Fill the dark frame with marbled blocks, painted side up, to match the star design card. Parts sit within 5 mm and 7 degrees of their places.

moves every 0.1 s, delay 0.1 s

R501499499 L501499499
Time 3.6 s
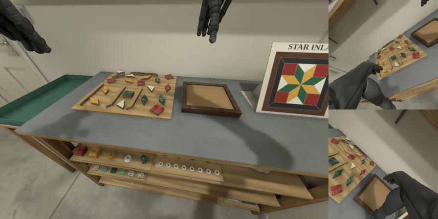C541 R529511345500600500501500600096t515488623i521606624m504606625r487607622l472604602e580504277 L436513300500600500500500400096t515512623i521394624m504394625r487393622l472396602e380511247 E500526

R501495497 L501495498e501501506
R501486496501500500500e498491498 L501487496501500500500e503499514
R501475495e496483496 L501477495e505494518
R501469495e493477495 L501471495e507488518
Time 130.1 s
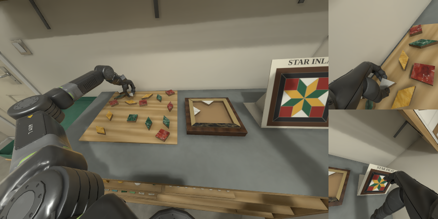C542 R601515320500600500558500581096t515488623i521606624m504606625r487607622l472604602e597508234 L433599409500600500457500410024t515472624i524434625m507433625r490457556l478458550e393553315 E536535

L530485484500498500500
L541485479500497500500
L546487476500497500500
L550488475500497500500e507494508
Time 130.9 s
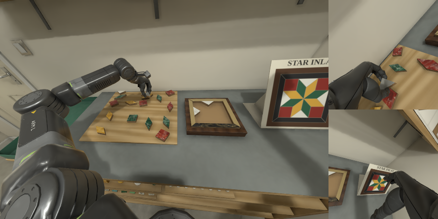C541 R601515321500600500558500581096t515488623i521606624m504606625r487607622l472604602e597508234 L467591393500600500464500407024t515472624i524434625m507433625r490457556l478458550e397550319 E536535

L550493474499496500500e522489517
L550494473499496500500e527488519
L550495473500496500500e530487519
L550497472500496500500e534486518
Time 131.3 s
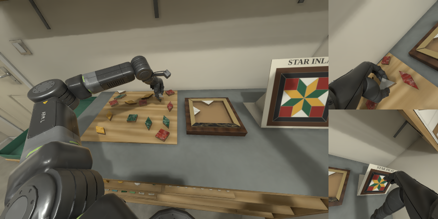C542 R601515320500600500558500581096t515488623i521606624m504606625r487607622l472604602e597508234 L487588382500600500470500405024t515472624i524434625m507433625r490457556l478458550e406545325 E536535

L550498472500496500500e538486518
L550498472500495500500e541486518
L550499473500495500500e545488516
L550500472500495500500e547489513
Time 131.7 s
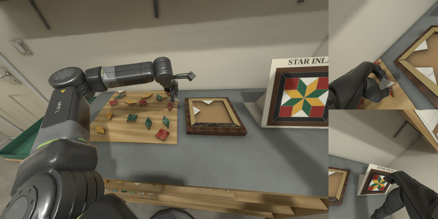C542 R601515320500600500558500581096t515488623i521606624m504606625r487607622l472604602e597508234 L507588371500600500476500403024t515472624i524434625m507433625r490457556l478458550e420540332 E536535

L549503472500495500500e550492512
L549503472500495499500e553491508
L548505472500495500500
L548505472500496500500
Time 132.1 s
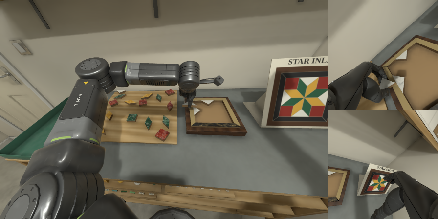C541 R601515321500600500558500581096t515488623i521606624m504606625r487607622l472604602e597509234 L527590361500600499483500401023t515472624i524434625m507433625r490457556l478458550e440536337 E536535

L547510471500496500500
L542509475500496500500e550502497
L535508479501497499500e541501495
L524506485e529500495
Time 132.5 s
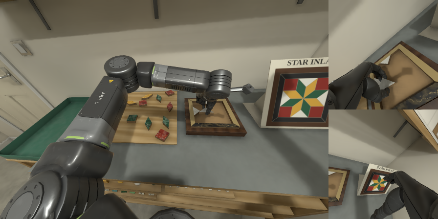C541 R601515321500600500558500581096t515488623i521606624m504606625r487607622l472604602e596508234 L545594350499600499489499401023t515472624i524434625m507433625r490457556l478458550e462535338 E536535

L515503489e519500496
L507501494500500500500e510502498
hold
hold
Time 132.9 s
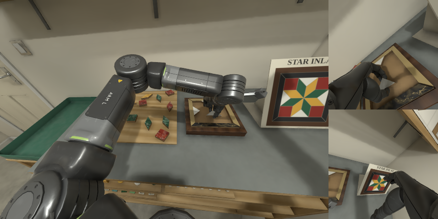C541 R601515320500600500558500581096t515488623i521606624m504606625r487607622l472604602e596508234 L551595347500600500490500401023t515472624i524434625m507433625r490457556l478458550e471535336 E536535

hold
hold
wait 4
L498499500
hold
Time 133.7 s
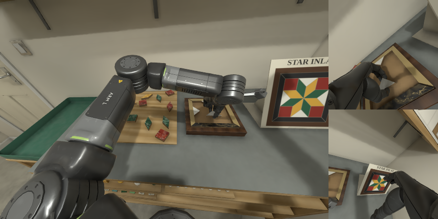C541 R601515320500600500558500581096t515488623i521606624m504606625r487607622l472604602e597508234 L551595347500600500490500401023t515472624i524434625m507433625r490457556l478458550e471536336 E536535

hold
hold
L500503499500499500500
L499507499499498500500
L499511499499498500500
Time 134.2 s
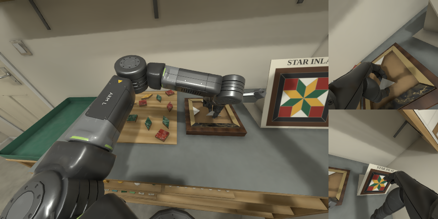C541 R601515320500600500558500581096t515488623i521606624m504606625r487607622l472604602e597508234 L551596347500600500490500400023t515472624i524434625m507433625r490457556l478458550e471536336 E536535

L499511500500498500500
L499510499
L499507499t501493498i499504499m500505498
Lt500497500i500501500m500502500
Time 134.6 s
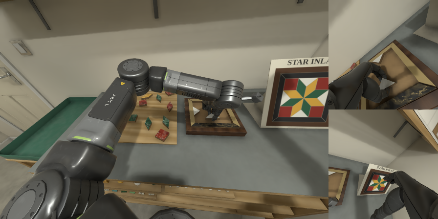C541 R601515321500600500558500581096t515488623i521606624m504606625r487607622l472604602e596508234 L550601347500600499493499400023t515472624i524434625m507433625r490457556l478458550e471539337 E536535

Lt500501500i500499500m500499500
Lt500501500i500498500m500498500
Lt500502500i500498500m500498500
hold
L499499500499500500500m500499500
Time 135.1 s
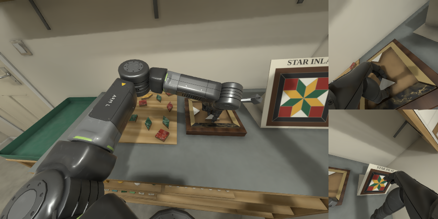C541 R601515321500600500558500581096t515488623i521606624m504606625r487607622l472604602e597508234 L550602347500600499493499400028t516474624i524432625m506431625r490457556l478458550e472539337 E536535

L500498500498500500500t500501500r500500501l500500501
L500497501495501500500t500501500r500500503l500502504
L500495502492502501500r500501504l500501503
L499494504489502501500t500501500r500503504l501502505
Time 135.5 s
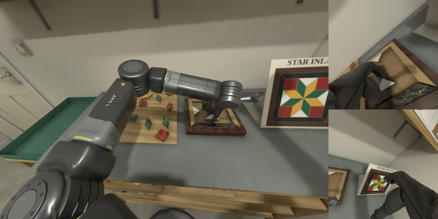C541 R601515320500600500558500581096t515488623i521606624m504606625r487607622l472604602e596508234 L550601347500600496492496400030t515475624i524431625m507430625r490457557l478459552e471539337 E536535

L500494503488501501500r500502505l501500503
L500496502488500501500r500501505
L500496500490500501500i499499500l500500502
L499497499493500500500r500500502
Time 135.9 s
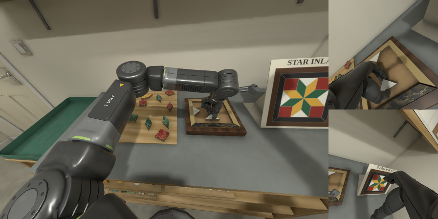C541 R601515321500600500558500581096t515488623i521606624m504606625r487607622l472604602e597508234 L551600348498598480491480402030t515476624i524431625m507430625r490460563l478460556e470540337 E536535

L499497495497500500500r500500502
L498499492r500500501l500500501
L499499489e501496499
L498499488
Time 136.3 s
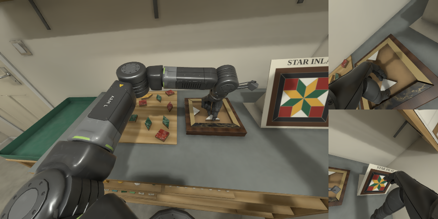C541 R601515320500600500558500581096t515488623i521606624m504606625r487607622l472604602e597508234 L550599346497597474491474404031t515476624i523430625m507430625r490460566l478460558e469541337 E536535

L499498488
L499498490l501501501
L499499492
L499499493
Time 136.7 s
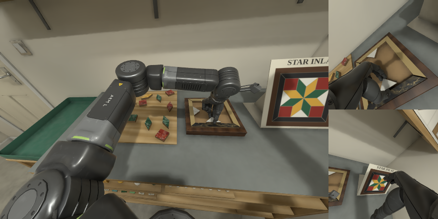C541 R601515320500600500558500581096t515488623i521606624m504606625r487607622l472604602e596508234 L550599342498597474491474404031t515476624i523430625m507430625r490460566l478460559e469540337 E536535

hold
hold
L500499501m500501500
L500499503
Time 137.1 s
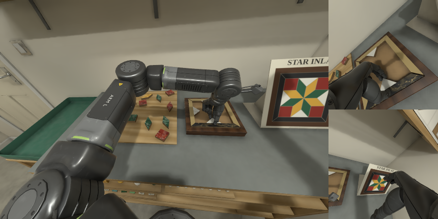C541 R601515320500600500558500581096t515488623i521606624m504606625r487607622l472604602e596508234 L550599341497597474491474404031t515476624i523430625m507429625r490460566l479461560e470540337 E536535

hold
L499499501
hold
hold
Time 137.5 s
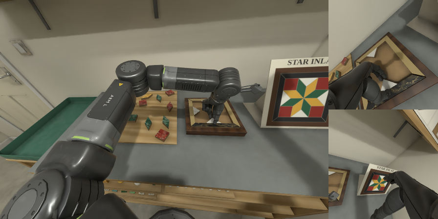C541 R601515320500600500558500581096t515488623i521606624m504606625r487607622l472604602e596508234 L550599342497597474491474404031t515476624i523430625m506430625r490460566l479461560e470540337 E536535

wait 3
L499492499
L497485500t500503500i500497500m500497500
L486482507502497500500t500509500i500492500m500491500
L472485515504494500500
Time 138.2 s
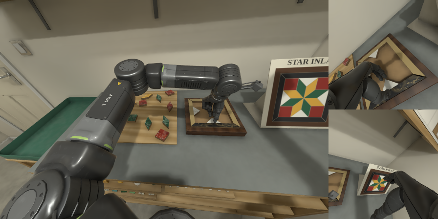C541 R601515320500600500558500581096t515488623i521606624m504606625r487607622l472604602e596508234 L549596342497597474491474404034t515477624i523428625m507429625r490460566l479461560e469539337 E536535

L459489522505491499500e464494504
L453492526505490499500e459496503
L450495528505489500500e457497501
L450494528505489500500
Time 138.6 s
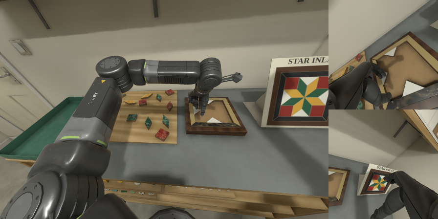C542 R601515320500600500558500581096t515488623i521606624m504606625r487607622l472604602e596508234 L533591352501598481503481402048t515484624i523422625m507422625r490460566l479461560e456536338 E536535

L450496527505490501500
L451496527505490501500
L451497528504490501500
L450496528504490500500e461504492
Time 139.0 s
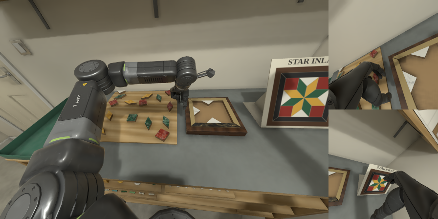C542 R601515320500600500558500581096t515488623i521606624m504606625r487607622l472604602e597508234 L513590364503599488518488402048t515485624i523422625m507421625r490460566l479461560e438537337 E536535

L450496528504490500500e464502491
L451496527504490500500
L451497527503490500500
L451497528503491500500
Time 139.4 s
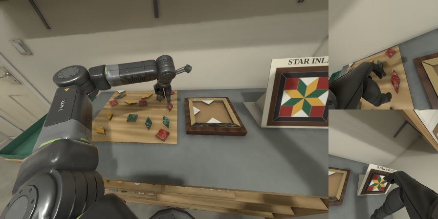C542 R601515320500600500558500581096t515488623i521606624m504606625r487607622l472604602e597508234 L493589376505600493531492405048t515485624i523422625m507421625r490460566l479461560e423539334 E536535

L451498528503491500500
L451498527503490500500
L451498527503490499500e478507489
L451498527504491499500e479506488
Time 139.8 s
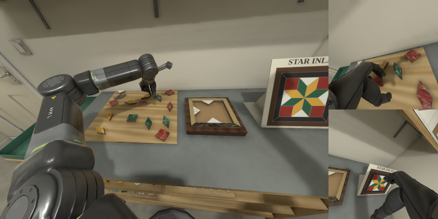C542 R601515320500600500558500581096t515488623i521606624m504606625r487607622l472604602e597508234 L473589387506600498544495410048t515485624i523422625m507421625r490460566l479461560e412543329 E536535

L450499527504491499500e482505489
L450500527503491499500
L451501527503491499500
L451502527503491499500
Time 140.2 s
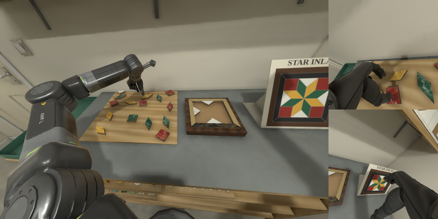C541 R601515321500600500558500581096t515488623i521606624m504606625r487607622l472604602e597508234 L452590400508600502555498416048t515485624i523422625m507421625r490460566l479461560e404546324 E536535

L451503526503491498500
L451503526503491498500
L450505526504491498500
L450506526504491498500
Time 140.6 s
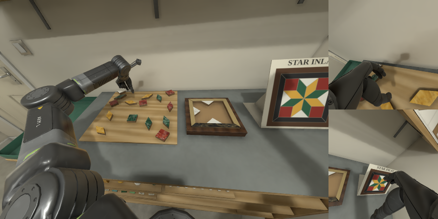C541 R601515321500600500558500581096t515488623i521606624m504606625r487607622l472604602e597508234 L432592411510599507565499424048t515485624i523422625m507421625r490460566l479461560e400549322 E536535

L450508525504491497500e500500502
L453508524504492497500
L457509521504493498500
L464509518503495499500
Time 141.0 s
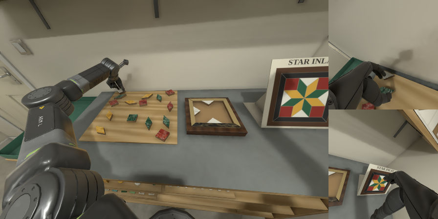C542 R601515320500600500558500581096t515488623i521606624m504606625r487607622l472604602e597508234 L412595422513598513573499432048t515485624i523422625m507421625r490460566l479461560e401549322 E536535

L474507512502496499500
L484503508
L493500503
hold
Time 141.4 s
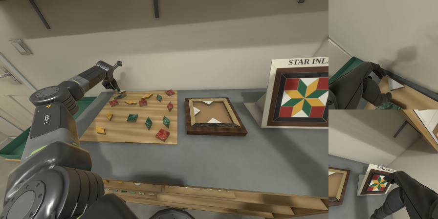C542 R601515320500600500558500581096t515488623i521606624m504606625r487607622l472604602e597508234 L402599427514598515576499435048t515485624i523422625m507421625r490460566l479461560e403550324 E536535

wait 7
L501498498
hold
L501498498
hold
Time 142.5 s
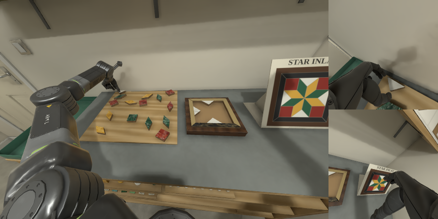C542 R601515320500600500558500581096t515488623i521606624m504606625r487607622l472604602e597508234 L402599427514598515576499435048t515485624i523422625m507421625r490460566l479461560e404550324 E536535

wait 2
L502501501
L504505504
L506510506
L505513505501500501500
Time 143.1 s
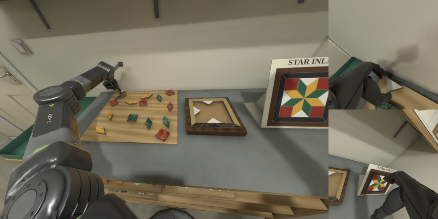C542 R601515320500600500558500581096t515488623i521606624m504606625r487607622l472604602e597508234 L403600428514598515576499435048t515485624i523422625m507421625r490460566l479461560e405550325 E536535

L503512502
L500509499
hold
hold
